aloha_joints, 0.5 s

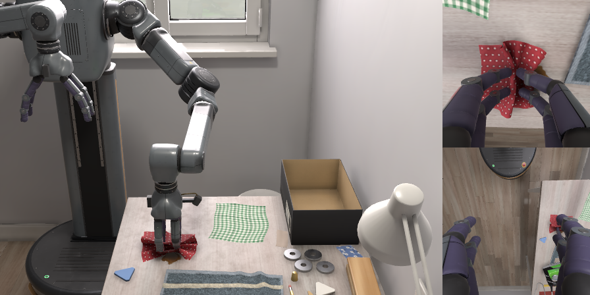R joints 96 22 -82 108 99 -98 -3, 529 74 1098, 0 0 -100, 0 100 0, 151, tips 22 -87 176, 22 87 176, -22 87 176, -22 -87 176. L joints 44 44 -41 62 -124 87 5, 686 382 767, -1 0 -100, 100 0 -1, 7, tips 22 8 175, 22 -18 176, -22 -20 176, -22 15 175. Torso joints 646. Camera 1992 522 1687, -90 0 -43, 1 100 -1
[0.769, 0.761, -0.713, 1.077, -2.157, 1.514, 0.094, 0.05, 0.022, 0.008, 0.175, 0.022, -0.018, 0.176, -0.022, -0.020, 0.176, -0.022, 0.015, 0.175, 1.680, 0.389, -1.427, 1.884, 1.724, -1.715, -0.057, 1.00, 0.022, -0.087, 0.176, 0.022, 0.087, 0.176, -0.022, 0.087, 0.176, -0.022, -0.087, 0.176, 0.646]

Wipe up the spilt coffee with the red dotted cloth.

[0.947, 0.586, -0.743, 0.720, -2.230, 1.457, -0.042, 0.00, 0.022, 0.001, 0.176, 0.022, -0.016, 0.176, -0.022, -0.013, 0.175, -0.022, 0.009, 0.176, 1.679, 0.385, -1.427, 1.879, 1.725, -1.716, -0.060, 1.00, 0.022, -0.087, 0.176, 0.022, 0.087, 0.176, -0.022, 0.087, 0.176, -0.022, -0.087, 0.176, 0.645]
